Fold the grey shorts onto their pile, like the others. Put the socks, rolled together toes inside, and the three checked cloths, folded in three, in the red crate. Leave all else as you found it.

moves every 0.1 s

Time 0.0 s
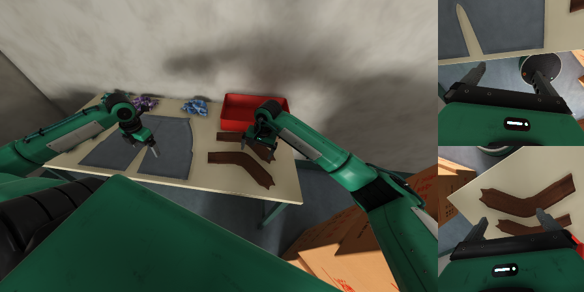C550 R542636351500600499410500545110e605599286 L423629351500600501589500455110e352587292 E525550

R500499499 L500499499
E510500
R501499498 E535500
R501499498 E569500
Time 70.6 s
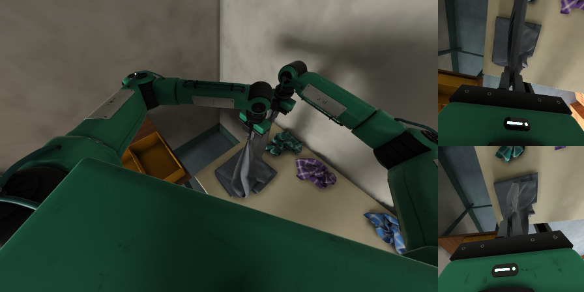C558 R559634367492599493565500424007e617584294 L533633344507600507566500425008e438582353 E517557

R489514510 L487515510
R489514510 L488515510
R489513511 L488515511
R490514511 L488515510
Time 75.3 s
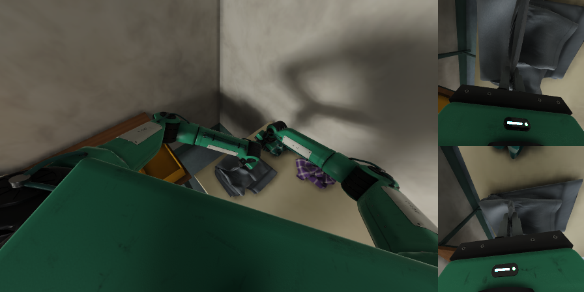C558 R560698366479597509563521425007e610614282 L533698344493597522566521427008e450613339 E517557

R512511485503500503500 L511511485503499502500
R512511485503500503500 L511511485503500502500
R512510486503500502500 L511511484503500503500
R512509486503501502500 L512510484503500503500
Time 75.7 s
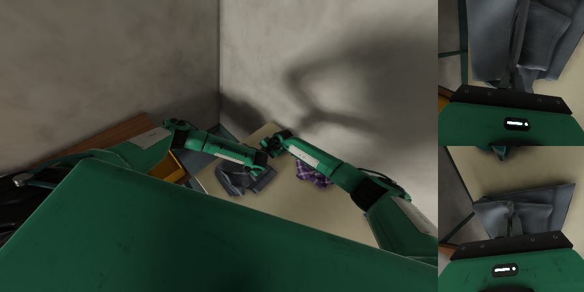C558 R565703360476596513562526426007e616617274 L538703338490596526565526429008e458617335 E517557

R513510485503501503500 L512510485502499502500
R512510485 L511510484502499502500
R512509485502500502500 L511510484502500502500
R512508485 L512509484502500502500e521505488
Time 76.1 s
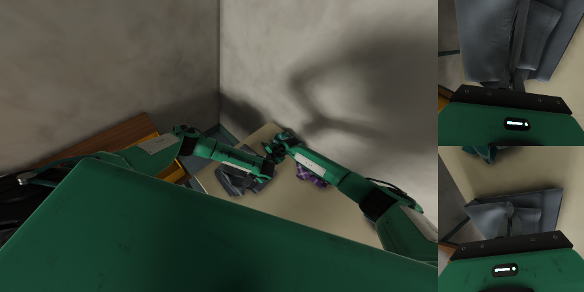C557 R570708354473595517560531426007e621619267 L544708332487595529565531430008e466621330 E517557

R513508485502500501500 L512508484502500501500e521504488
R512507486502500501500 L511507485502500501500
R509505488 L509506487
R507503491501500501500 L505504490501500501500
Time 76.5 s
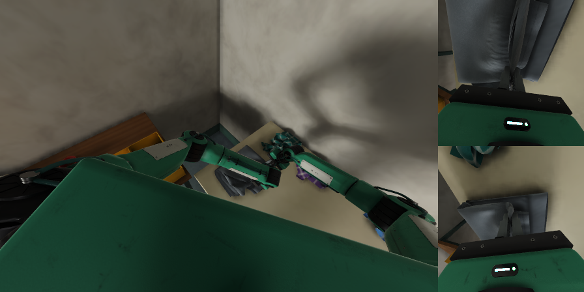C557 R575711348471594519560533427007e624620261 L549711326485594532564534431008e473623325 E517557

R503502495 L502502494
R501500498 L500501497
hold
hold
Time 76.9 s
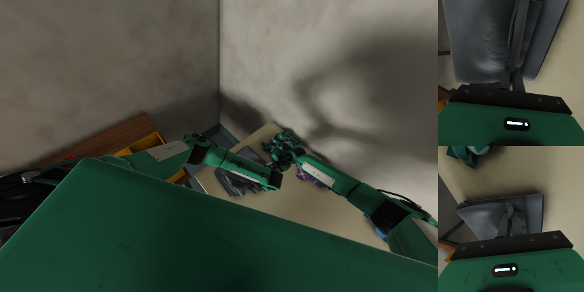C557 R576712347470594520559534427007e625620259 L550712325485593533564534431008e475623323 E517557

hold
R502502497 L501502497
R505505495 L503505494
R506506494 L504506493
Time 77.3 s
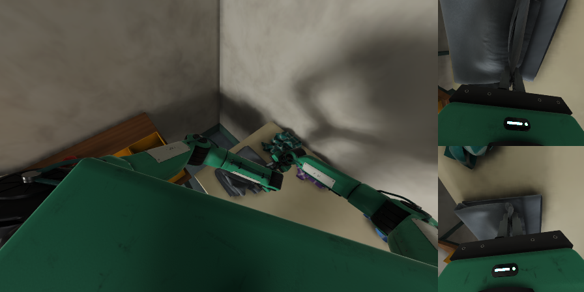C557 R577713346471594520559534427007e625620258 L551713324485593533564534431008e476624322 E517557

R505505495 L504505494
R502503497 L502504495
R500500499
hold
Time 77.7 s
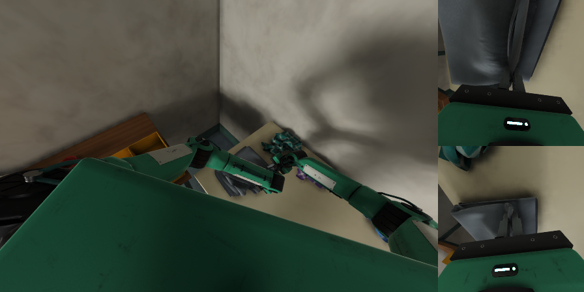C557 R579715345470593520559534427007e625621258 L552715322484593533564535431008e478625320 E517557

hold
R500499499500500500508 L498499498499500500507
R502499497498500499500 L501500496498500499500
R503500495497500497515 L503501495497500497520
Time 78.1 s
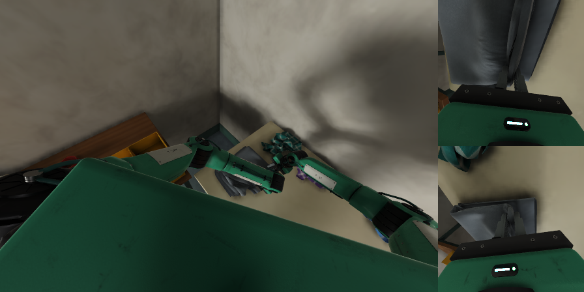C557 R579715344471594518560533427015e626620257 L553715322485594532564534431015e478625320 E517557

R503500494497500496500 L504500494496500496500
R503500493496500496515 L504500494496500496515
R503499494496499497500 L504500494496500496500
R504500494496499497515 L504500494497501497515
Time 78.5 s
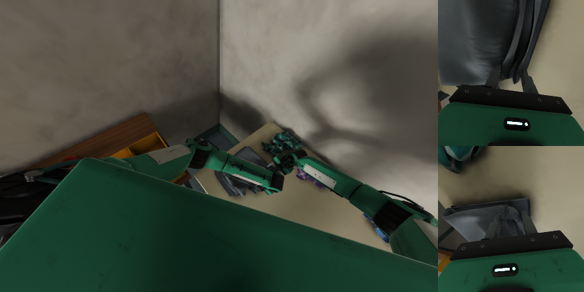C557 R581716342476596513561526425045e626619258 L555716319490596526566526429046e476626320 E517557

R504500494497499496500 L504500494497501497500
R504500494497500496500 L504500494497500497500
R502499496498500498500 L502500496498500498500
R500499498
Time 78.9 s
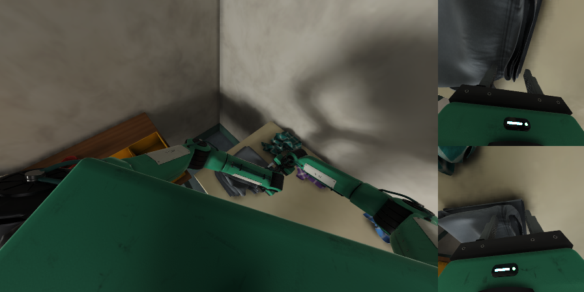C557 R583716340480598509563520425060e626619259 L557716317494597522566521428061e476627320 E517557

hold
hold
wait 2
R497499500 L497499500
hold
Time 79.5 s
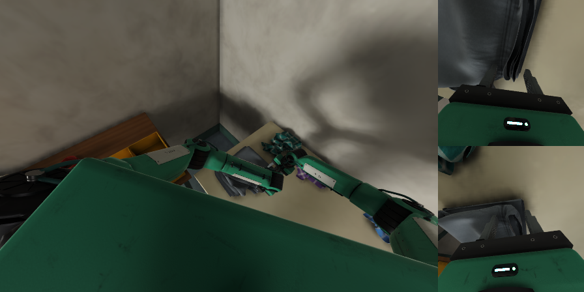C557 R583716340480597509563520425060e626619259 L556716317494597522566521428061e475627320 E517557

hold
hold
R500500497 L500501497499500499500
R502501494499500499500 L502502494
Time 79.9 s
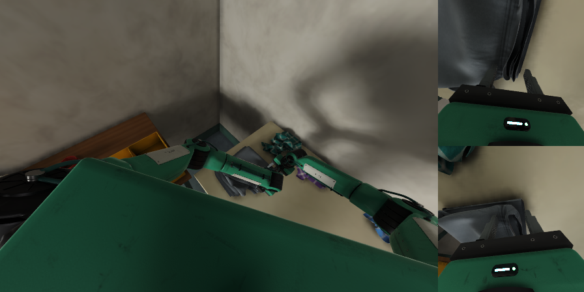C557 R583717339480598508563520425060e626619259 L557717317495598521566519427061e475627320 E517557

R504503490498500498500 L504503490498500498500
R507504486497499497500 L507504486497501497500e506502495
R511504482497499497500 L510504483497501497500e509502493
R514503481498500498500 L514503481498500498500e513503489
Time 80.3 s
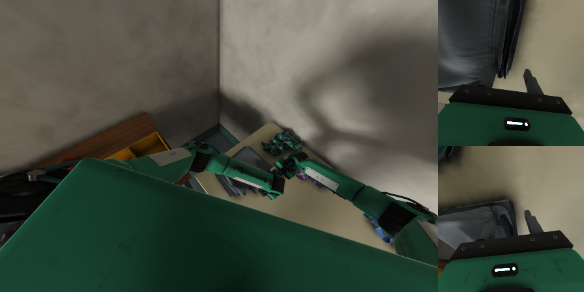C557 R586718334483598505564515425060e628618257 L560719312498598518566515426061e477628317 E517557

R516502480498500498500 L516502479498500498500e514504487
R516501480498500498500 L516501479498500498500e514503487
R514499482498500498500 L514499482498500498500
R510496486 L511496486
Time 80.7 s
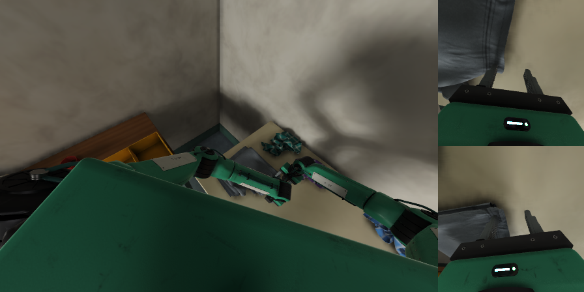C557 R594719326486599502564511424060e632617252 L567719303500599515566511426061e482629313 E517557

R507487489499499499500 L508487489499500499500
R506479491499500499500 L506479491
R505476493499502499500 L503476494
R506477492499504499500 L500477496499501500500
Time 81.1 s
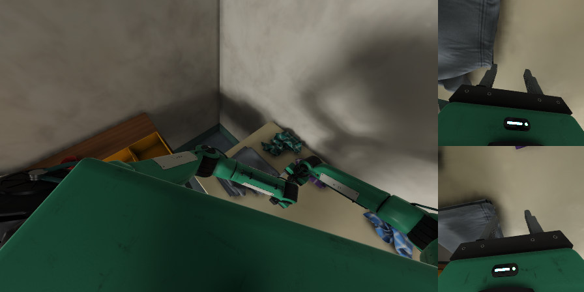C557 R597711322487599501563509423060e637612248 L570711299501599514566510426061e484628313 E517557

R506478491500506499500 L497479498498501500500
R507479490500507498500 L495480498497501500500e496493512
R507480490499508497500 L494480497497501500500
R507480491499508497500 L492479497498501500500
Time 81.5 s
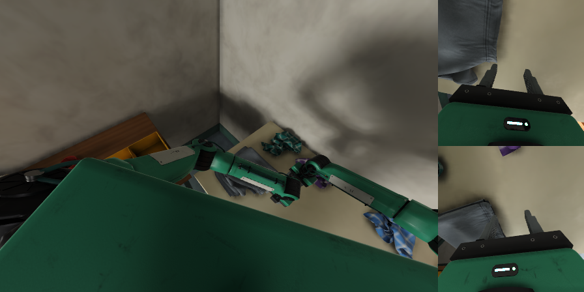C557 R600702318490600501555506417060e641607243 L568702299501599510565507424061e482625318 E517557

R507480490499508498500 L489480497498501500500
R508480489499508498500 L488481497498501500500
R508481489499508498500 L486481497497501501500
R508481489499508497500 L484481497497502501500
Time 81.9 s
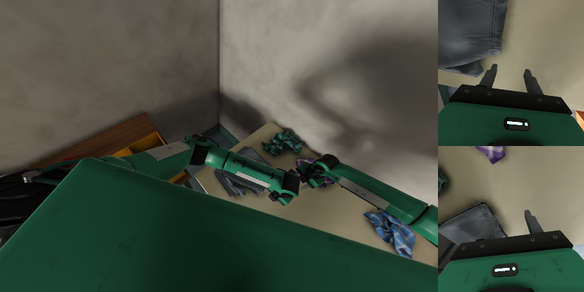C557 R603695314493600501546504411060e645603237 L564695298500600507564505423061e477624323 E517557

R508481489499508497500 L482482498498502500500
R508482488499508498500e508487491 L480482499498501500500
R508482488500508498500 L477482500497501500500e482493513
R508482488500507497500 L476483500497501500500e481493513
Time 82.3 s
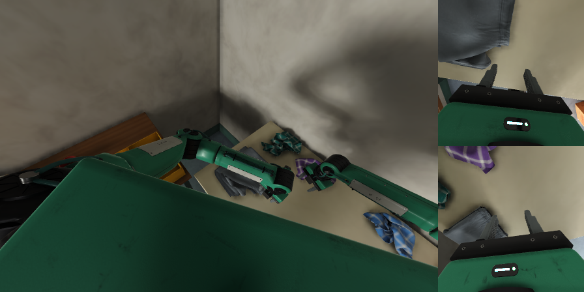C557 R608686309497600501533502406060e649597232 L554687298501600503562502421061e469622328 E517557

R508484488499507498500 L476485501
R507487489499506498500 L478487502498501501500
R505490493499504499500 L484490501
R503494495499503499500 L489494501
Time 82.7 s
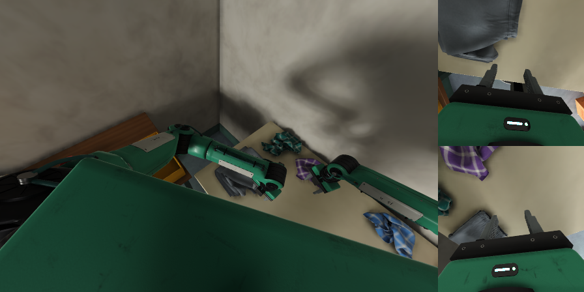C557 R611682305500600500526500404060e651594228 L547682299500600501561501421061e461620332 E517557

L494497500
hold
hold
L498500500500502500500
L496500502500504500500
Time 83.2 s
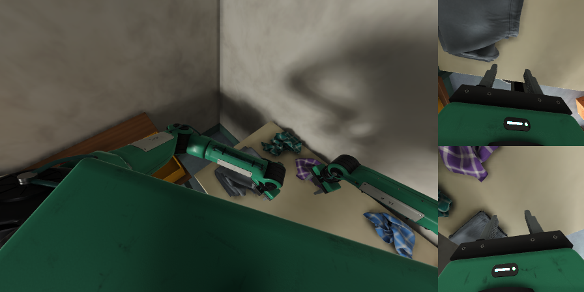C557 R611681304500600500525500403060e651593228 L546682299500600500560501420061e460620333 E517557

L492501504500508499500
L490502506500511499500
L488503508500514500500
L487504509500517500500
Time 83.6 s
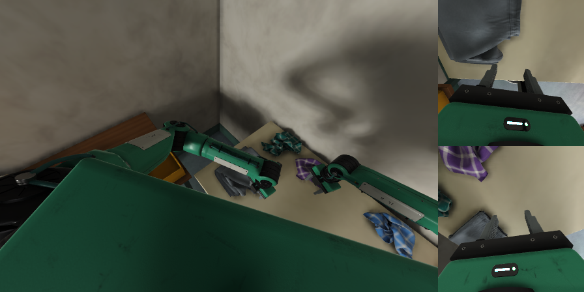C557 R611681304500600500525500403060e651593228 L542683302500600500547500412061e457618335 E517557

L487505508500518500500
L488506508500517500500
L488507508500517500500e493490508
L489507508500517500500
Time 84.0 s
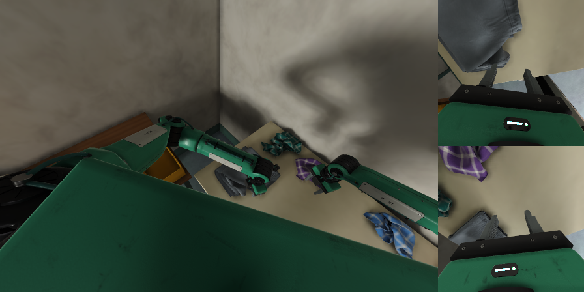C557 R611681304500600500525500403060e651593228 L538686305500600500522500402061e453614339 E517557

L489507507500517500500
L489507506500517500500
L490508506500517500500
L490508506500517500500
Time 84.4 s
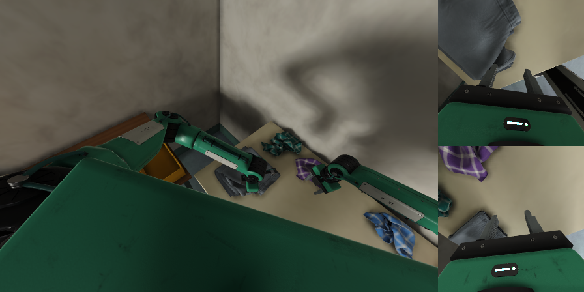C557 R611681304500600500525500403060e651593228 L534689309500600500496500400061e450611341 E517557

L491509505500517499500
L491509505500518499500
L492509504500518500500
L492509503500517500500e501493504
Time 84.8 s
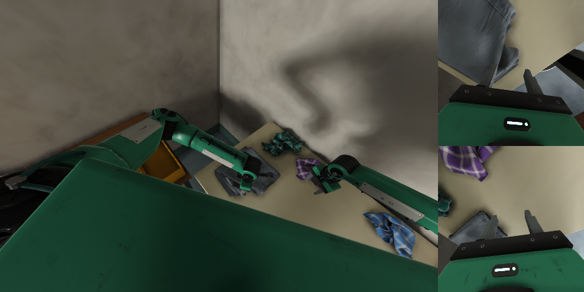C557 R611681304500600500525500403060e651593228 L530693311500600500470500405061e448609342 E517557

L493510503500517500500
L493511503500517500503
L493512503500517500500
L493513503500517500500
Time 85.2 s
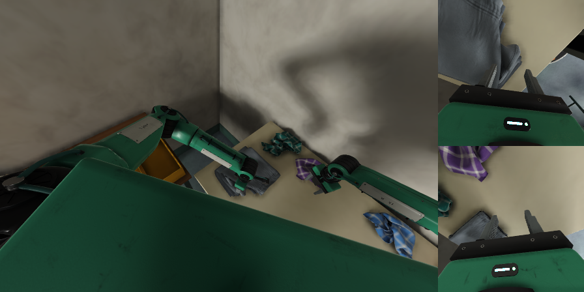C557 R611681304500600500525500403060e651593228 L528698313500600500447500415064e448608343 E517557

L493514502500517500500
L494515501500517499500
L495514501500515499500
L496511500500513500500
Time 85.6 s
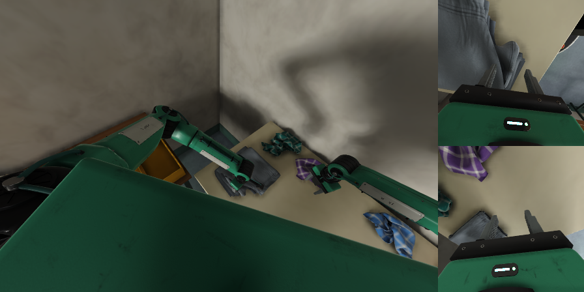C557 R611681304500600500525500403060e651593228 L526705314500600500427500431064e449608343 E517557

L497508500500509500500
L498505500500506500500
hold
hold
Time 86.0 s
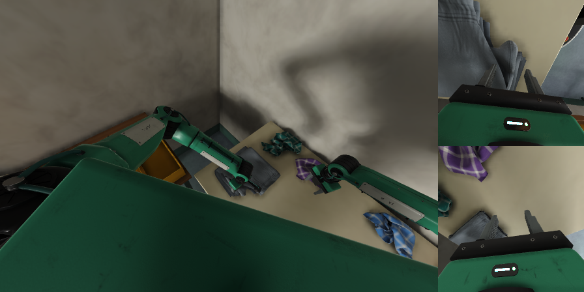C557 R611681304500600500525500403060e651593228 L525708314500600500421500439064e449608343 E517557

hold
L499503499
L500507498500500500492
L502513498
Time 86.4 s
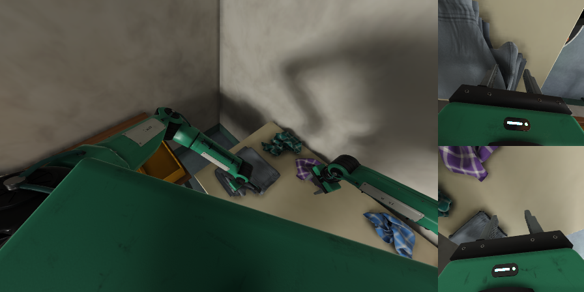C557 R611681304500600500525500403060e651593228 L526710314500600500421500439056e450609342 E517557

L503517498500500500491e509508494
L503519497e509509493
L503518497501500499497e508510493
L502514498
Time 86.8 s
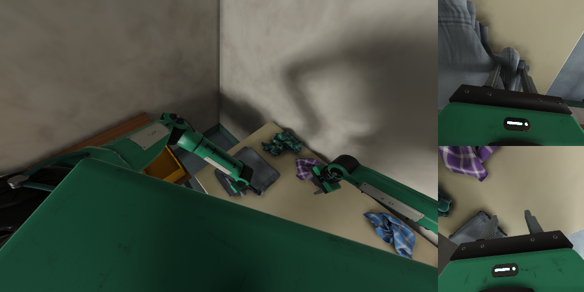C557 R611681304500600500525500403060e651593228 L528717313500600501421501439046e453613339 E517557

L500510498500500500500
L498507498
R499499500
hold
hold
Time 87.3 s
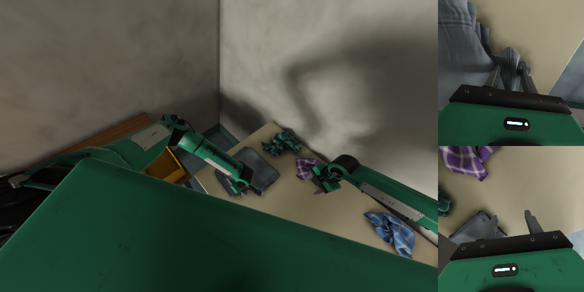C557 R611681305500600500525500403060e652593228 L528718314501600501421502439046e454614339 E517557

L496506498499500501490
L496506497499500501490
L495506496498501502490
L494506496498501502490
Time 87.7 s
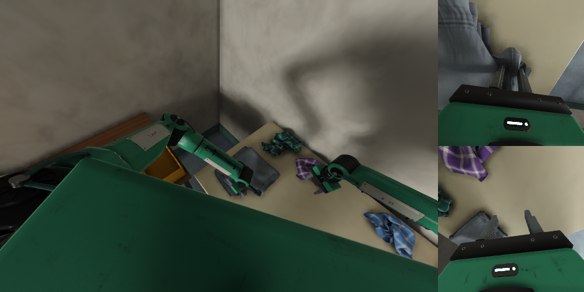C557 R611681305500600500525500403060e651593228 L528718313502600501421502439029e454614339 E517557

L494506496499500502490
L493506496499500502490
L494506496498500501490
L495505496498500501490
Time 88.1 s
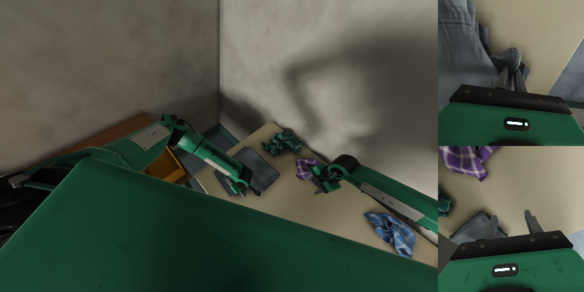C557 R611681305500600500525500403060e651593228 L527718313501600501421501439013e453614339 E517557

L495505497499500501493
L496505497500500501494
hold
hold
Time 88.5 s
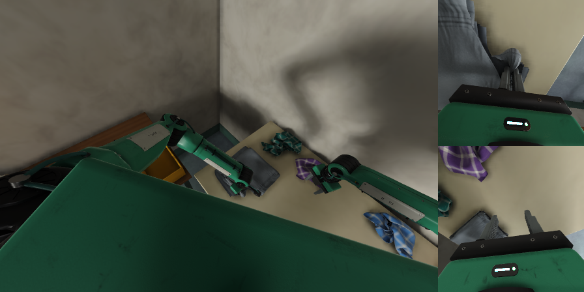C557 R611681305500600500525500403060e651593228 L527718313500600501421501438007e453614339 E517557

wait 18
L496503498
L495500497
L494497496
L493495496499501500490
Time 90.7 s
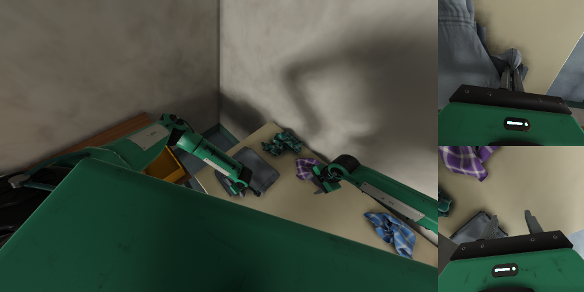C557 R611681304500600499525500403060e651593228 L526717312500600501421501439006e452614339 E517557

L491496495
L489498493
L488500493
L488500493
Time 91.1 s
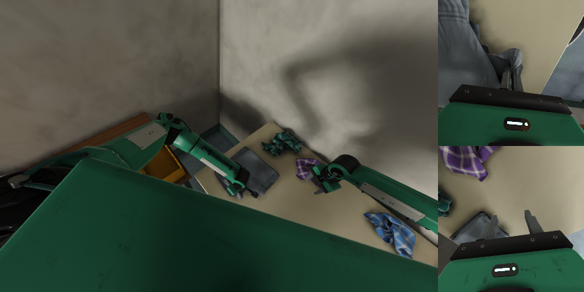C557 R611681304500600500525500403060e651593228 L523717310501600500421501439004e449613340 E517557

L490500494
L492500496
hold
hold
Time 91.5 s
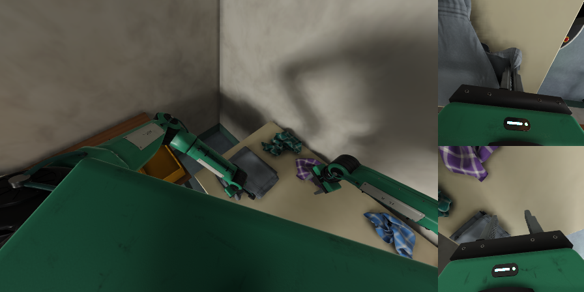C557 R611681304500600500525500403060e651593228 L520717309500600500421501439004e447613340 E517557

hold
hold
L498499498500500501510
L496499497500500501529
L494499496500500500500
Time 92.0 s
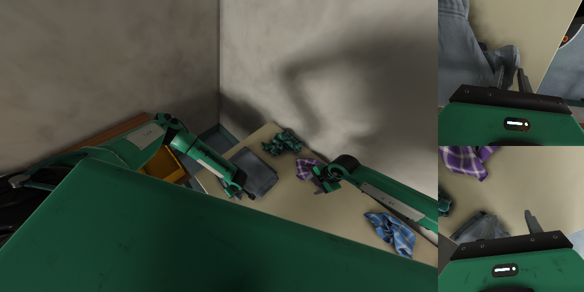C557 R611681304500600500525500403060e651593228 L519717308499600500421500439033e447613340 E517557

L493498495500500500514
L491493493
L489486492500499500500
L490476493500496499500
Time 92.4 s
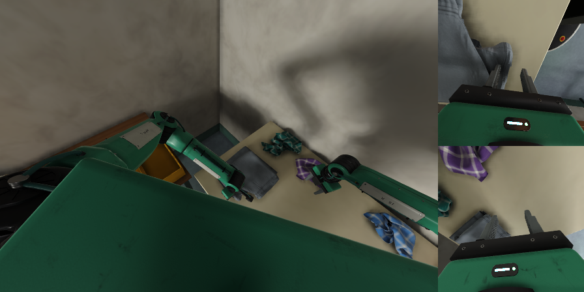C557 R611681304500600500525500403060e651593228 L516714306499600500421500439045e444612341 E517557

L491469494500493500500e489486508
L491468497500489500500e488486508
L491469499500485500500
L490471502500483500500
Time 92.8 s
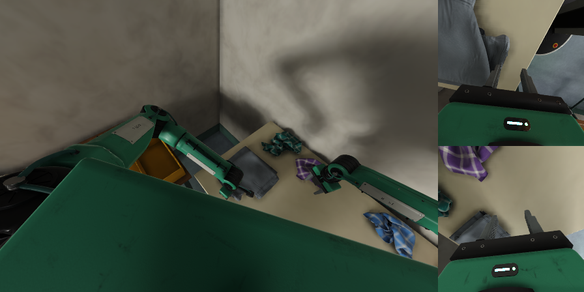C557 R611681304500600500525500403060e651593228 L512699304500600500434500425045e438608344 E517557

L489471505500483500500
L488471507500483500500
L487472509500484501500
L488476509500485501500
